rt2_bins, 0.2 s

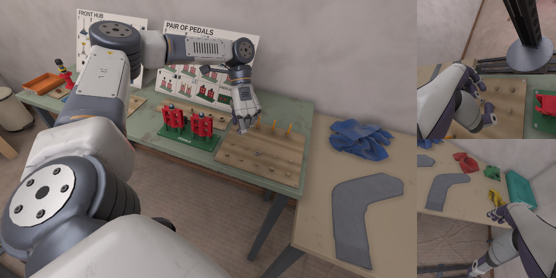R 425 -440 254, 0 0 -100, 100 0 0, 96, tips 15 -12 123, 21 106 124, 4 106 125, -13 107 122, -28 104 102. L 494 347 91, 0 1 -100, 50 87 1, 13, tips 17 -27 107, 17 -66 108, 6 -43 74, -10 -40 66, -21 -39 59. Base. Head 47 46. Camera 105 59 534, 47 51 -72, 74 -68 0

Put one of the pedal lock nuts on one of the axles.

0 128 128 128 128 128 128 0 128 128 128 128 128 128 128 128 128 128 128 128 128 128 128 141 100 108 128 128 132 222 128 128 128 128 128 128 128 128 128 128 128 128 128 128 128 128 128 128 128 128
